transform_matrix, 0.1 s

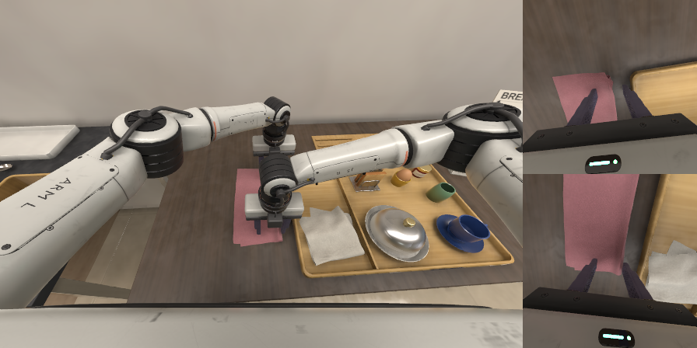R 338 -28 856, 0 0 -100, 4 -100 0, 60. L 554 -38 847, 0 0 -100, 5 -100 0, 60. Base. Head 0 52. Camera 145 0 1361, 62 0 -78, 0 -100 0
right matrix: 0.999 0.039 0.003 0.338 0.039 -0.999 0.000 -0.028 0.003 0.000 -1.000 0.856; gripper: 0.060
left matrix: 0.999 0.045 -0.003 0.554 0.045 -0.999 -0.002 -0.038 -0.003 0.002 -1.000 0.847; gripper: 0.060
base: 0.000 0.000 0.000
head: 0.000 0.902

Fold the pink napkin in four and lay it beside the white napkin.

right matrix: 0.999 0.041 0.003 0.338 0.041 -0.999 0.000 -0.038 0.003 0.001 -1.000 0.860
left matrix: 0.999 0.046 -0.003 0.554 0.046 -0.999 -0.001 -0.043 -0.003 0.001 -1.000 0.855
head: 0.003 0.901
